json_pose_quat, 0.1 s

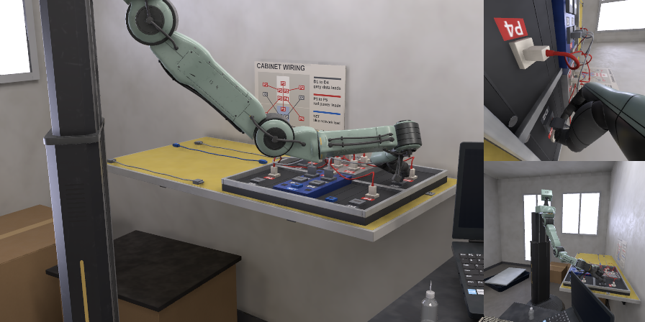R 780 124 62, 66 45 -60, -55 84 3, 9, tips 20 36 148, 21 74 150, 8 54 76, -13 52 68. Base. Camera 61 -1481 531, 15 96 -24, 99 -16 -2
{"arm": {"position": [0.780, 0.124, 0.062], "rotation": [0.425, -0.249, 0.859, 0.139], "gripper": 0.009, "thumb": [0.020, 0.036, 0.148], "index": [0.021, 0.074, 0.150], "middle": [0.008, 0.054, 0.076], "ring": [-0.013, 0.052, 0.068]}, "base": [0.000, 0.000, 0.000]}

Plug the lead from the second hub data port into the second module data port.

{"arm": {"position": [0.780, 0.124, 0.065], "rotation": [0.427, -0.247, 0.860, 0.134], "gripper": 0.000, "thumb": [0.022, 0.052, 0.144], "index": [0.024, 0.059, 0.145]}}
